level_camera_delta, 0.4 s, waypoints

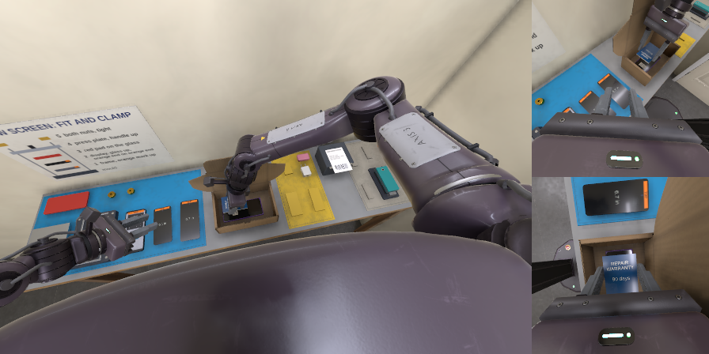R -125 697 274, -30 95 -7, -21 0 98, 59. L -334 586 170, 45 69 57, 79 0 -62, 30. Base. Head -11 61. Camera 794, 0 88 48, 100 0 0

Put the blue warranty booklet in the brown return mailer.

R502513501500500500496 L501500500500500500500 B500500500 E500500
